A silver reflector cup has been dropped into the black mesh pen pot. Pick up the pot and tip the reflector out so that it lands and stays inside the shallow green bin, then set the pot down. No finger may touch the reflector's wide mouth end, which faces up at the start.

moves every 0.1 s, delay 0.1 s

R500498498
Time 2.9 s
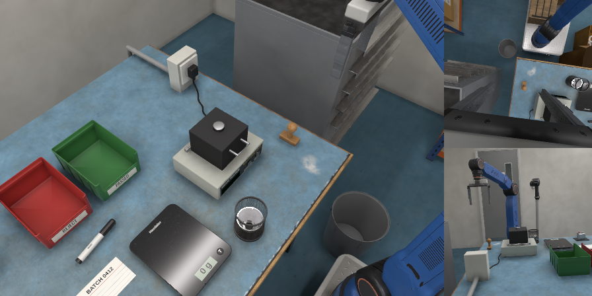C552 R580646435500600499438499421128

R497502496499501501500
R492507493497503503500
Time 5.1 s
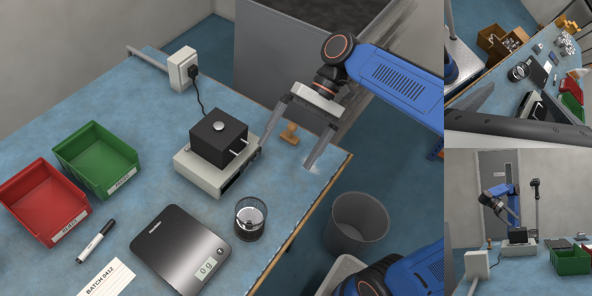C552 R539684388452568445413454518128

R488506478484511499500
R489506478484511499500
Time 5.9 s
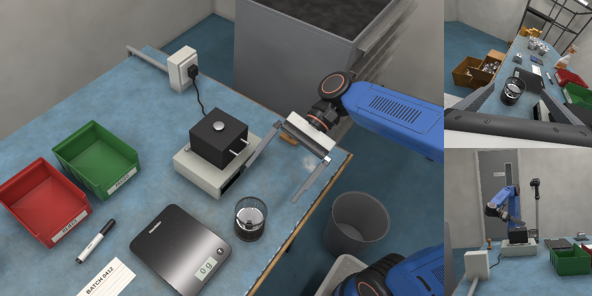C552 R530690371436543436425480562128

R493504485485509497500
R494503487486507497500
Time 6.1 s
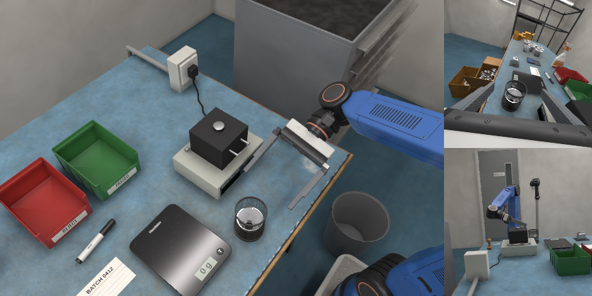C552 R528692368433537436429489569128

R496501489489506498500
R497501492492505498500
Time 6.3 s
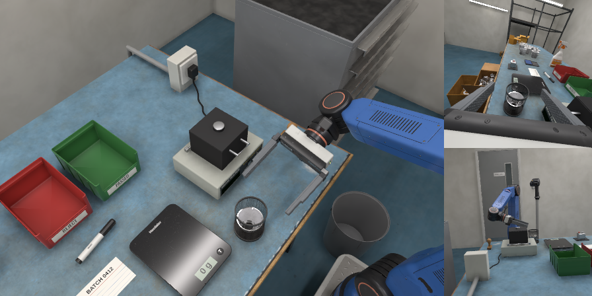C552 R527692366431534436431495572128

R499500494495503499500
hold
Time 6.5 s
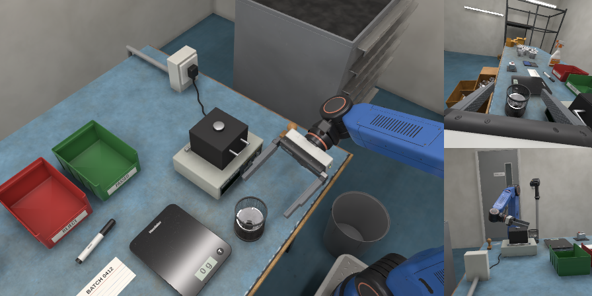C552 R527693365429531437433500575128

hold
hold
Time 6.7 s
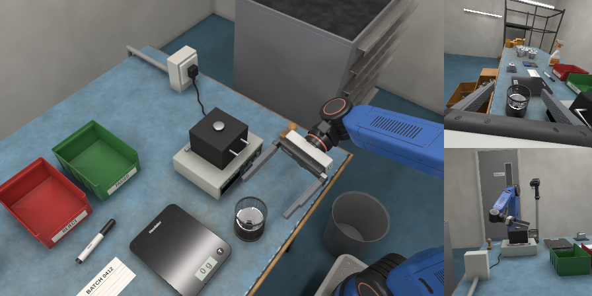C552 R527693365429531437433500575128

hold
R500498499
R500497498
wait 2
